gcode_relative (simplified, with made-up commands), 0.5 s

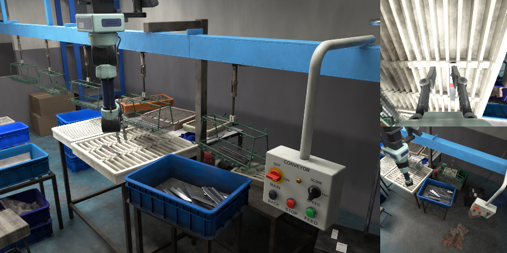R 205 263 176, 14 -2 -99, -99 2 -14, 34. Base. Camera -775 -1490 942, 63 71 -33, 75 -66 0

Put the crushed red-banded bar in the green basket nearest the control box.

G91 G1 X-17.4 Y94.8 Z-18.4 A0.3 B6.7 C1.1 S34.3
